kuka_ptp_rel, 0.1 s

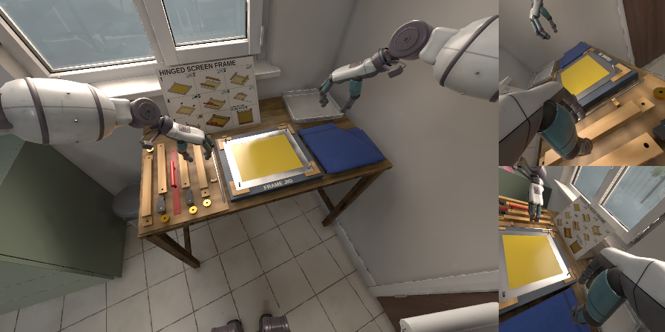R joints 113 70 -96 95 107 -51 -30, 728 -401 224, -1 0 -100, 68 74 -1, 50, tips 22 23 153, 30 93 155, 6 93 154. L joints -62 135 56 98 125 -31 -54, 680 130 65, 0 -1 -100, -16 99 -1, 43, tips 21 -26 153, 30 -90 155, 6 -89 154. Torso joints 485. Base. Head -8 54. Camera 185 -10 640, 59 -8 -80, -13 -99 0

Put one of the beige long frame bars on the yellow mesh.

R: GRIP(50.1)
L: PTP_REL {A1 -0.54, A2 0.34, A3 -0.30, A4 -0.50, A5 0.41, A6 0.56, A7 -0.73}
L: GRIP(43.0)
